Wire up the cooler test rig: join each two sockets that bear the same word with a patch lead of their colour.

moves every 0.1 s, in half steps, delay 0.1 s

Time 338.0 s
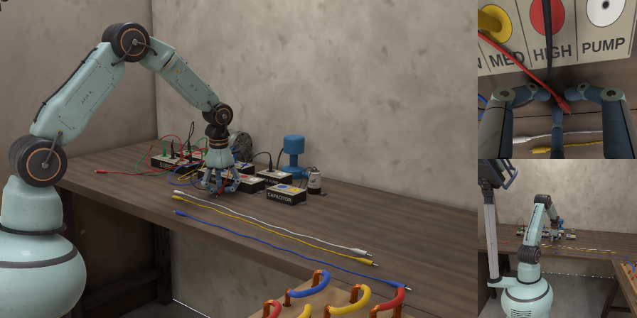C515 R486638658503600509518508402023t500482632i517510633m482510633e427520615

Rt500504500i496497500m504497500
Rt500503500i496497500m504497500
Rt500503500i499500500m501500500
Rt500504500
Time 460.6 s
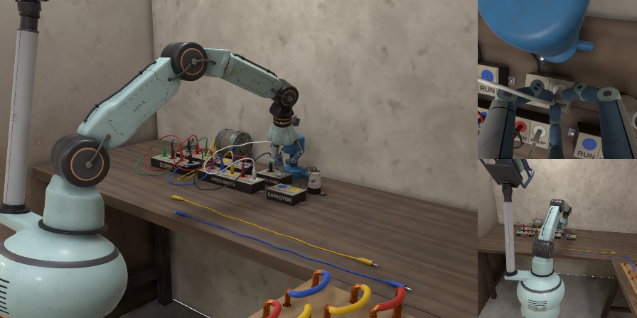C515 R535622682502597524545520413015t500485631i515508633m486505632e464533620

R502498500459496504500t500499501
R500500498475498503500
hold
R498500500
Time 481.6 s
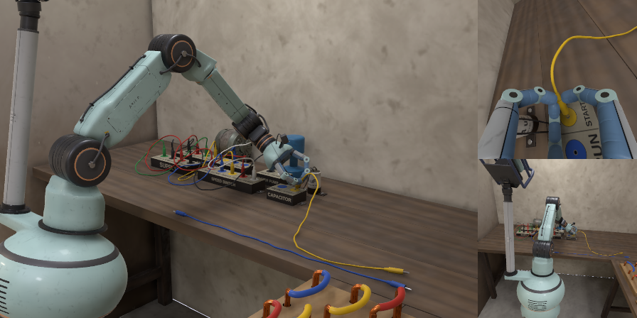C515 R547624636565560454427566484006t500491630i512508632m490500630e456528624

R490498511497504506500
R488498511497506506500
R488498513499506506500
R488500514499506506500
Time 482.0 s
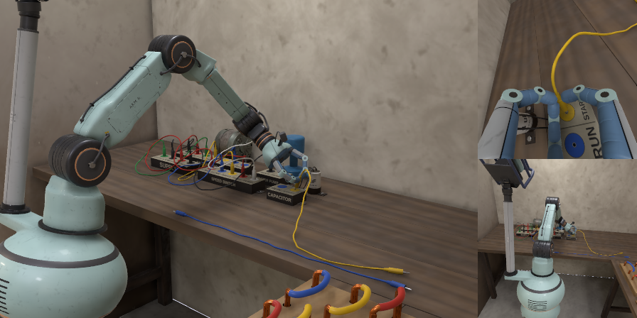C515 R545623637561561450424564485006t500491630i512508632m491499630e456529625

R488502513499506506500t500507496i486491490m512500493
R488502511501506504500
R493504509502504502500
R495504507
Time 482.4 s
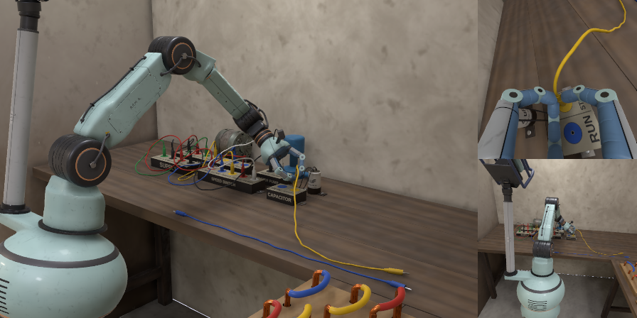C515 R543623640557563448422561488005t500491631i512508632m491498630e455530626

hold
hold
hold
hold
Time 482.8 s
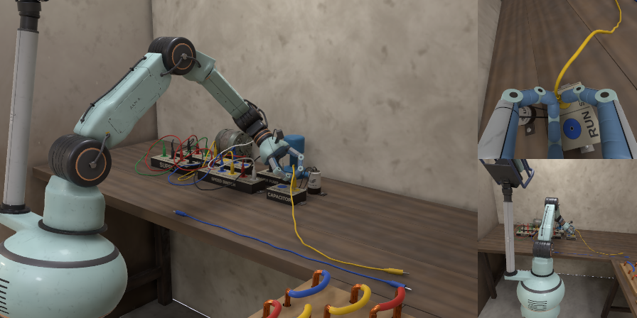C515 R542623641556564447421560489005t500491631i512509633m491498630e455530627

R502504500
R502506498
R502508500
R500508500
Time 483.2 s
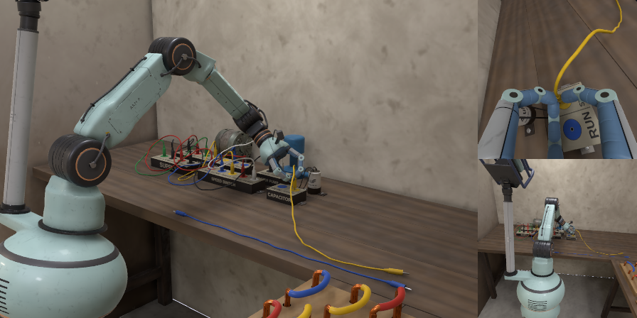C515 R542623640556564447421561489005t500491631i512509633m491498630e456530627

R500510500
R500510500
R500510500
hold
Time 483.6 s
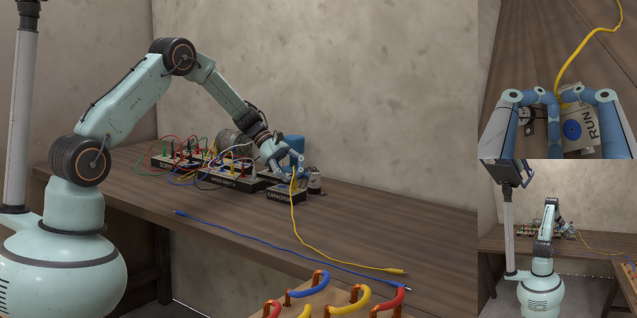C515 R542624640557564448421561489005t500491631i512508633m491498630e456531627

hold
R502508500t500506496i487492491m509498494
R502506500502502502500t500501499i493495495m502502498
R500502498513504512500t500495501i500499499m495506501
R501498496523504521500t500494501i502501500m493508502
